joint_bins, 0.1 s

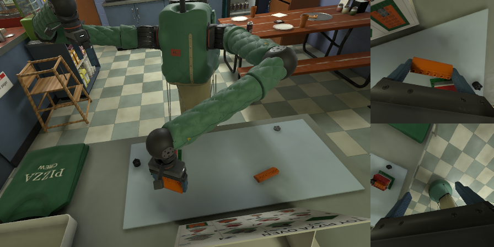R joints 115 65 -84 121 -65 108 -87, 576 -324 385, 0 0 -100, -52 -85 0, 110. L joints 100 26 -106 76 101 -81 37, 937 107 98, 0 0 -100, -19 -98 0, 95. Torso joints 576. Base. Camera 1290 279 715, -72 -20 -66, -20 98 -8

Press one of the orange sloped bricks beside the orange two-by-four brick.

128 128 128 128 128 128 128 255 129 129 130 133 127 127 119 197 128 128 128 128
